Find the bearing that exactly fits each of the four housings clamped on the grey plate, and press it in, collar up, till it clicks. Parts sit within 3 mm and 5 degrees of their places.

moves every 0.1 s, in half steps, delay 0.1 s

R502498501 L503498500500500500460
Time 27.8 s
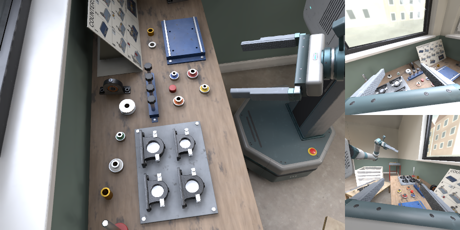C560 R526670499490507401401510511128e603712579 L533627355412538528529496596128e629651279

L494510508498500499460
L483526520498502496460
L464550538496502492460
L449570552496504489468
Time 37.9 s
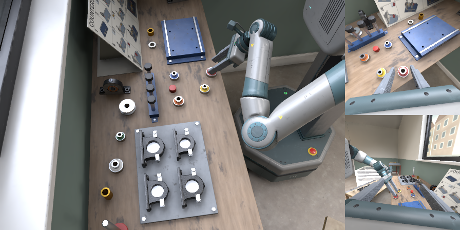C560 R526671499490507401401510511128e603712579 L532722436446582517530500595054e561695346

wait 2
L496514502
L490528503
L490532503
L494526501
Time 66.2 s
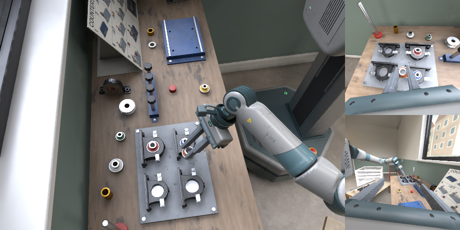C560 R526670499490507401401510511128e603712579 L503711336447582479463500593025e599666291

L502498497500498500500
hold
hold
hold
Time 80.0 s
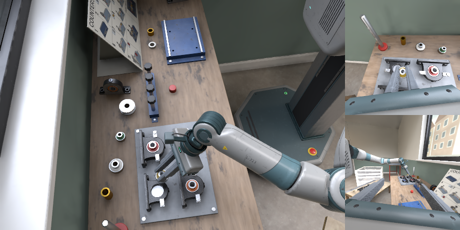C560 R526670499490507401401510511128e603712579 L479713317446582482468500595020e593665294

L482516457
L492520474
L495522486
L501520496
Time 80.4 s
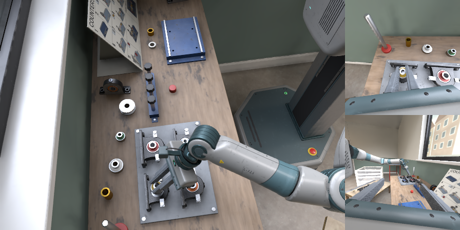C560 R526670499490507401401510511128e603712579 L476716311446582482468500595020e593666294

L500518500
L502516501
L502514501
L503510500
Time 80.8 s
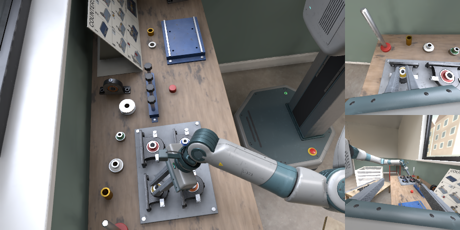C560 R526670499490507401401510511128e603712579 L476720310446582481468500595020e593668294

hold
hold
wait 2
L503504502
L503512502
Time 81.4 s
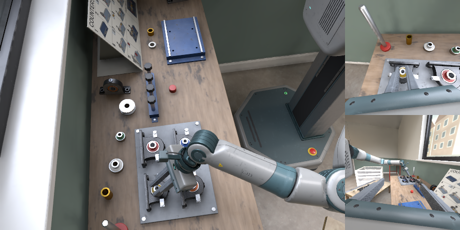C560 R526670499490507401401510511128e603712579 L476721310446582481468500595020e593668295

L502524501
L502532501
L503536502501500498500
L504548501
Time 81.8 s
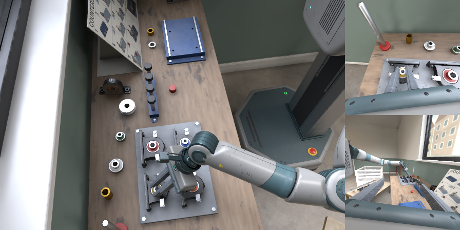C560 R527670499490507401401510510128e603712579 L476723310444581481467500595020e594669295

L504556501
L503560502
L504560501
L504558501
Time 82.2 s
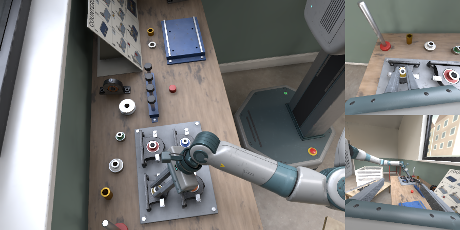C560 R527670500490507401401510510128e603712579 L476723310443580480467500594020e594670295

L504544501
L504526501
L504510501
L503496502
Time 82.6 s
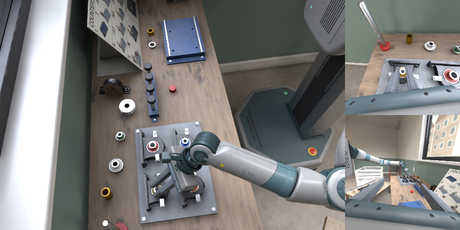C560 R526671499490507401401510511128e603712579 L476724310444581480467500594020e594670295

L503494502
hold
hold
hold
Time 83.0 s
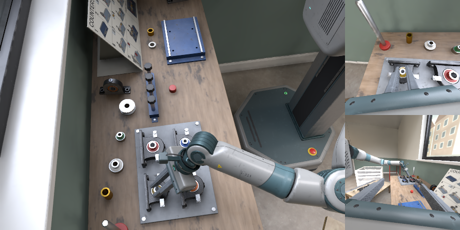C560 R526670499490507401401510511128e603712579 L476724310446582481467500594020e593669295

hold
L503496502500500500511
hold
hold
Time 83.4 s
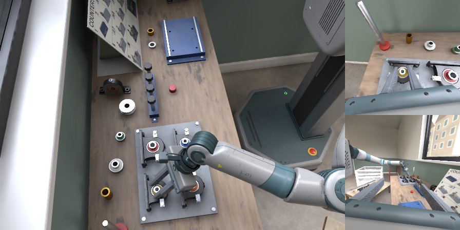C560 R526670499490507401401510511128e603712579 L476723311446582481467500594031e593669295

L501498498
L501480498
L504454501
L516424505
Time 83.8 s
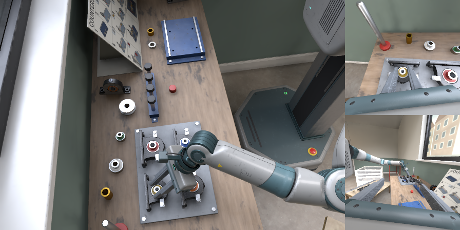C560 R526670499490507401401510511128e603712579 L476720311446582481467500594031e593668295

L534408511500500500540
L554400518500500500540
L572406524500500500540
L580414527500500500523
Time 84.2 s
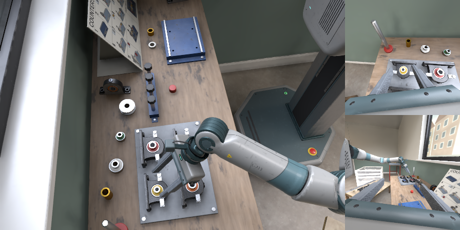C560 R526670499490507401401510510128e603712579 L484704313445582481467500594077e597661291

L580424527
L568436523501500498500
L552452516
L530474510
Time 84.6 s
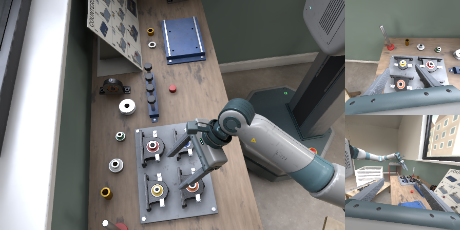C560 R526670499490507401401510511128e603712579 L496692317445582481467500594090e603656287

L515488504
hold
hold
L502498501
